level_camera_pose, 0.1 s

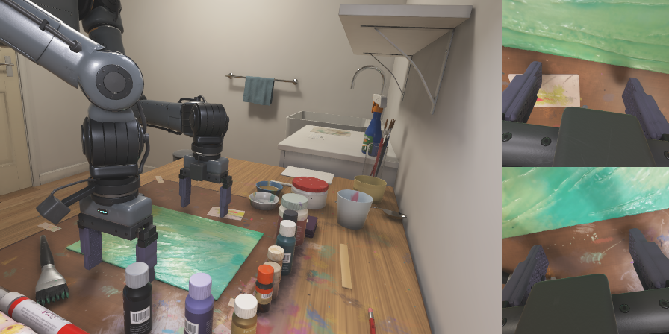R -184 308 419, 0 100 0, 94 0 -35, 94. L -87 308 678, 0 100 0, -93 0 36, 94. Base. Camera 332, 2 29 96, 100 -8 0
R454577355500600500594500465094 L478577420500600500407500536094 B500500500

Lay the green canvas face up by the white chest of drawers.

R453579356500600500594500465094 L477579420
